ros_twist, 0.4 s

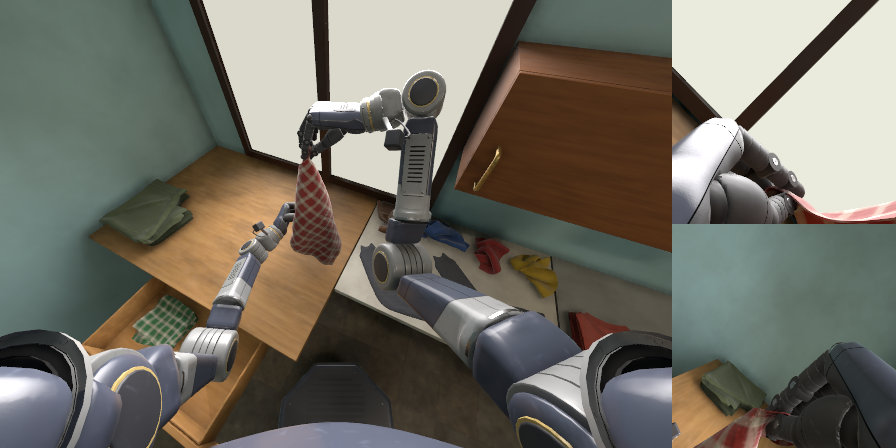R 524 60 1243, 9 52 -85, 13 84 53, 0, tips 16 43 125, 23 52 126, 4 52 128, -13 47 121, -28 49 110. L 633 90 941, 29 -96 -5, -95 -28 -13, 0, tips 14 -47 122, 23 -52 126, 4 -47 125, -12 -47 122, -28 -49 110. Base. Head 0 52. Camera 110 1 1527, 61 0 -79, 0 -100 0

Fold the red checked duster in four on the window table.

right_twist: {linear: {x: -0.084, y: 0.018, z: -0.015}, angular: {x: -0.02, y: -0.01, z: 0.24}}
right_gripper: {position: 0.000}
right_thumb: {thumb_x: 0.000, thumb_y: 0.000, thumb_z: 0.000}
right_index: {index_x: 0.000, index_y: 0.000, index_z: 0.000}
right_middle: {middle_x: 0.000, middle_y: 0.000, middle_z: 0.000}
right_ring: {ring_x: 0.000, ring_y: 0.000, ring_z: 0.000}
right_little: {little_x: 0.000, little_y: 0.000, little_z: 0.000}
left_twist: {linear: {x: 0.026, y: 0.043, z: 0.061}, angular: {x: 0.46, y: -0.24, z: -0.31}}
left_gripper: {position: 0.000}
left_thumb: {thumb_x: 0.000, thumb_y: 0.000, thumb_z: 0.000}
left_index: {index_x: 0.000, index_y: 0.000, index_z: 0.000}
left_middle: {middle_x: 0.000, middle_y: 0.000, middle_z: 0.000}
left_ring: {ring_x: 0.000, ring_y: 0.000, ring_z: 0.000}
left_little: {little_x: 0.000, little_y: 0.000, little_z: 0.000}
cmd_vel: {linear: {x: 0.000, y: 0.000}, angular: {z: 0.000}}
head: {pan: 0.00, tilt: 0.00}
